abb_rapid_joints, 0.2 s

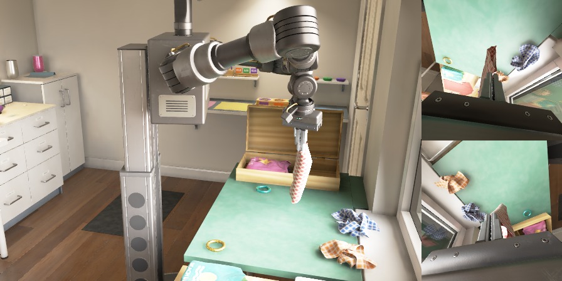R joints 116 37 -119 129 -58 5 117, 439 -208 320, 7 17 -98, -89 47 2, 2. L joints 82 15 -82 106 -73 -6 89, 462 -22 276, 0 -41 -91, 100 0 0, 2. Torso joints 801. Base. Camera 209 -1473 742, -4 95 -31, 100 4 1
T_ROB_R: MoveAbsJ [116.3,37.3,-119.2,128.7,-57.6,4.9,116.8], vmax, fine, tool0;
T_ROB_R: g_MoveTo 1.7;
T_ROB_L: MoveAbsJ [82.2,14.6,-82.5,105.9,-73.1,-5.7,88.8], vmax, fine, tool0;
T_ROB_L: g_MoveTo 1.8;
Set_torso [801.5];
Set_base [0.0,0.0,0.0];

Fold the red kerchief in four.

T_ROB_R: MoveAbsJ [115.7,35.3,-119.0,127.9,-56.8,6.8,111.2], vmax, fine, tool0;
T_ROB_R: g_MoveTo 0.0;
T_ROB_L: MoveAbsJ [89.8,14.2,-88.2,103.9,-74.3,2.9,85.0], vmax, fine, tool0;
T_ROB_L: g_MoveTo 3.4;
Set_torso [797.6];
Set_base [-0.2,0.0,0.0];
